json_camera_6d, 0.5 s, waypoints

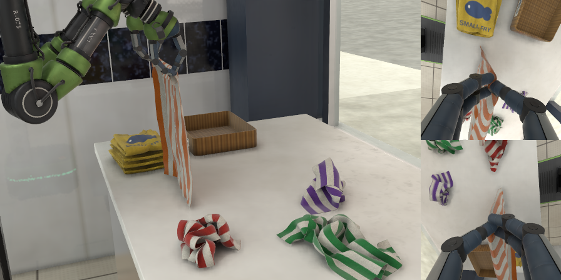R -96 -183 1394, 25 90 36, -96 28 -5, 0, tips 0 1 143, 12 4 143, -12 9 147. L -181 -258 1643, 25 90 35, 85 -37 36, 0, tips 0 7 145, 12 -4 146, -12 -5 147. Base. Camera 644, -5 -95 -30
{"right": {"position": [-0.096, -0.183, 1.394], "rotation": [0.144, 0.332, -0.932, -0.957, 0.285, -0.047], "gripper": 0.000, "thumb": [0.000, 0.001, 0.143], "index": [0.012, 0.004, 0.143], "middle": [-0.012, 0.009, 0.147]}, "left": {"position": [-0.181, -0.258, 1.643], "rotation": [-0.461, -0.210, 0.862, 0.852, -0.375, 0.365], "gripper": 0.000, "thumb": [0.000, 0.007, 0.145], "index": [0.012, -0.004, 0.146], "middle": [-0.012, -0.005, 0.147]}, "base": [0.000, 0.000, 0.000]}

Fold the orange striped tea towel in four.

{"right": {"position": [-0.096, -0.185, 1.393], "rotation": [0.143, 0.325, -0.935, -0.958, 0.284, -0.048], "gripper": 0.001, "thumb": [0.000, 0.019, 0.131], "index": [0.012, -0.005, 0.139], "middle": [-0.012, -0.012, 0.137]}, "left": {"position": [-0.181, -0.260, 1.642], "rotation": [-0.467, -0.208, 0.859, 0.848, -0.380, 0.369], "gripper": 0.000, "thumb": [0.000, -0.016, 0.131], "index": [0.012, 0.014, 0.136], "middle": [-0.012, 0.014, 0.137]}, "base": [0.000, 0.000, 0.000]}
